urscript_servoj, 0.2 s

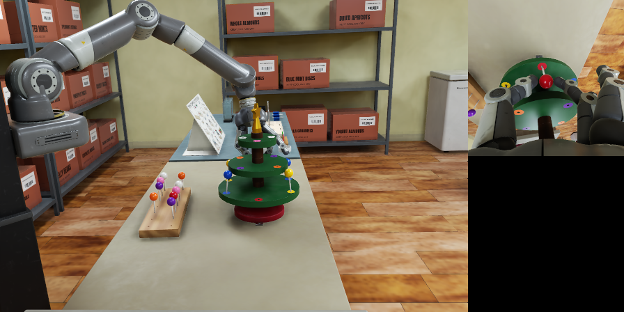R joints -4 61 -30 74 -2 57 12, 695 -229 164, -5 -27 -96, 69 -71 16, 30, tips 0 -28 176, 30 101 173, 0 26 178, -30 100 173. Torso joints 858. Base. Camera -308 -1205 580, 65 71 -28, 73 -68 -4
servoj([-0.0769, 1.0699, -0.5228, 1.2951, -0.0354, 0.9947, 0.2040])
rq_move(204)
set_thumb([0.000, -0.028, 0.176])
set_index([0.030, 0.101, 0.173])
set_middle([0.000, 0.026, 0.178])
set_ring([-0.030, 0.100, 0.173])
set_torso([0.858])
set_base([0.000, 0.000, 0.0000])

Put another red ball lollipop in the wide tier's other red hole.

servoj([-0.0801, 1.0568, -0.5247, 1.3044, -0.0385, 0.9988, 0.2013])
rq_move(179)
set_thumb([0.000, -0.035, 0.176])
set_index([0.030, 0.117, 0.163])
set_middle([0.000, 0.034, 0.178])
set_ring([-0.030, 0.118, 0.162])
set_base([0.000, 0.000, 0.0003])
